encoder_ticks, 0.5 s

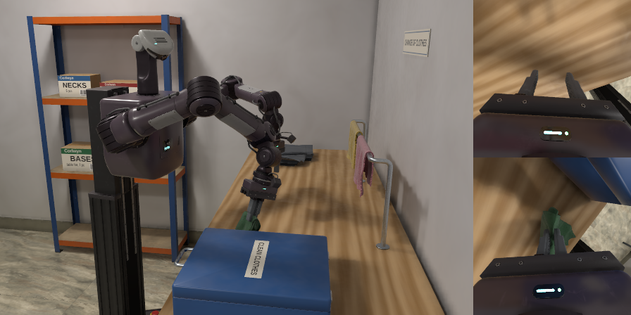R joints 116 0 -128 88 -68 38 33, 443 -47 115, -20 -21 -96, -65 -70 29, 8. L joints 127 68 -125 117 -83 11 114, 414 324 164, 0 0 -100, -37 -93 0, 54. Torso joints 686. Base. Camera 824 -1312 674, -31 91 -26, 95 32 0
3366,2044,590,3047,1270,2476,2421,8,3494,2817,625,3376,1098,2177,3344,54,686,0,0,2048

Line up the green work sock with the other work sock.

3307,1976,541,2920,1282,2493,2376,8,3494,2817,625,3376,1098,2178,3344,54,686,0,0,2048
